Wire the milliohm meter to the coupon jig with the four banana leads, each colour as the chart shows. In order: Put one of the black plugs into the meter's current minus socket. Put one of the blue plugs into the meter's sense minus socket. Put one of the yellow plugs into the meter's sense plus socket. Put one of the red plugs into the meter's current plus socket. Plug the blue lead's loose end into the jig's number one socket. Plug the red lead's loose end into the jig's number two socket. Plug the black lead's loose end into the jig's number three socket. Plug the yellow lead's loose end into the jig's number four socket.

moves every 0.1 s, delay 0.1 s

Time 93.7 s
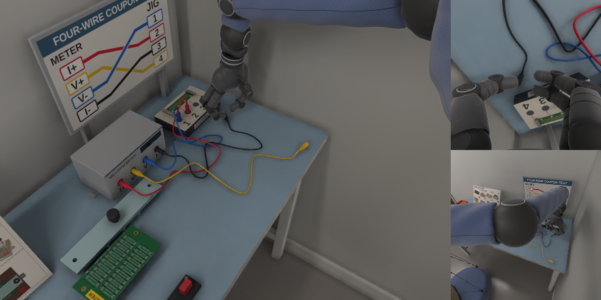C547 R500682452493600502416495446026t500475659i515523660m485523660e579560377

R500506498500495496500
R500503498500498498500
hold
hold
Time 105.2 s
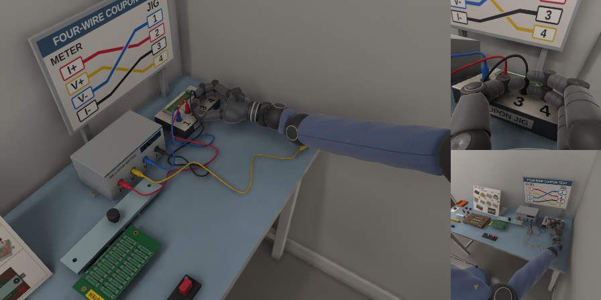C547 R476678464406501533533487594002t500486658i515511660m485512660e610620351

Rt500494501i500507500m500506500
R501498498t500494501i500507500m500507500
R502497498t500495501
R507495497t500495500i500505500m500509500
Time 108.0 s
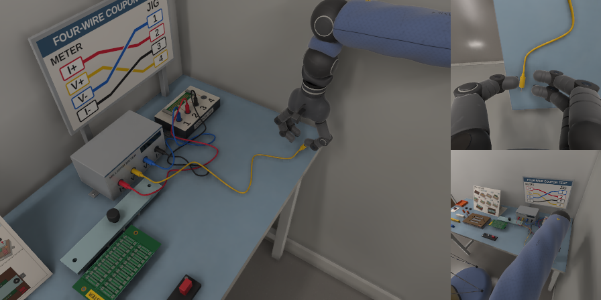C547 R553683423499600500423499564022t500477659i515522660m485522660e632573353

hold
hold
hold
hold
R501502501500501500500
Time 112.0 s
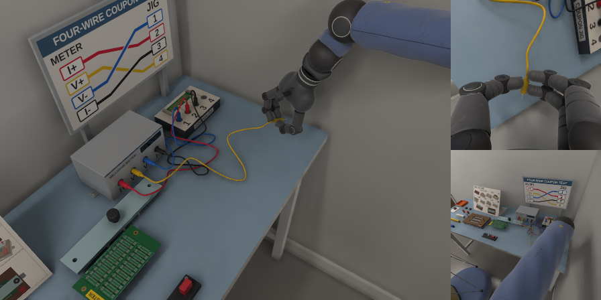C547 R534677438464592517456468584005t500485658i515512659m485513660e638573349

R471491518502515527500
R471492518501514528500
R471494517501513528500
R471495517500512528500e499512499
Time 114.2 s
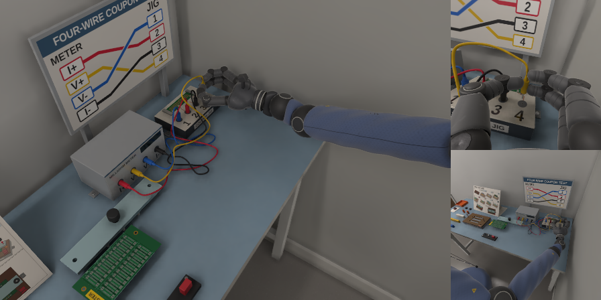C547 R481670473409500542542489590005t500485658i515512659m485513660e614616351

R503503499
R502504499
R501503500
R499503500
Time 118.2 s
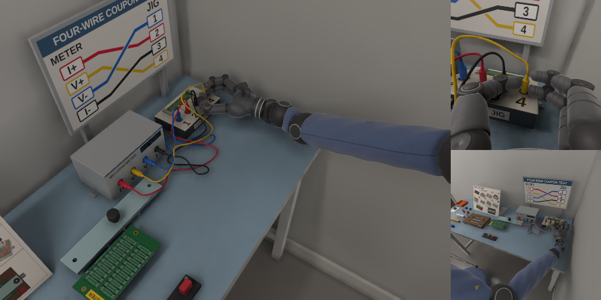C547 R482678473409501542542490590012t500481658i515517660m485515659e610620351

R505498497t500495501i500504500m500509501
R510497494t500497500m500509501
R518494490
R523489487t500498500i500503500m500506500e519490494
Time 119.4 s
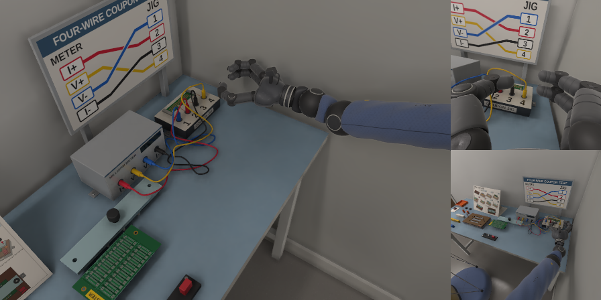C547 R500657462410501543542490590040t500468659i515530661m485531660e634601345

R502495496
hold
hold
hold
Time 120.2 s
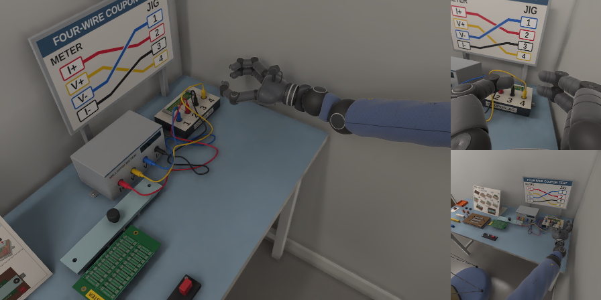C547 R501656461409501542542490590040t500468659i515530661m485531660e636599344

hold
hold
hold
hold
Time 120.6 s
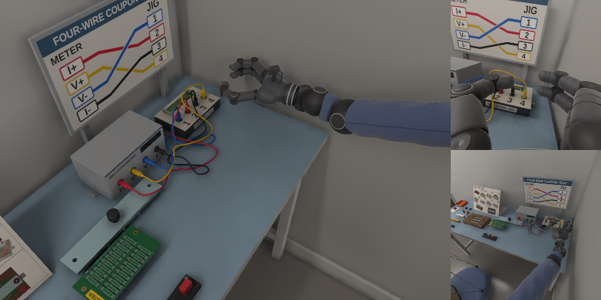C547 R501656461409501542542490590040t500468659i515530661m485531660e636599344

done
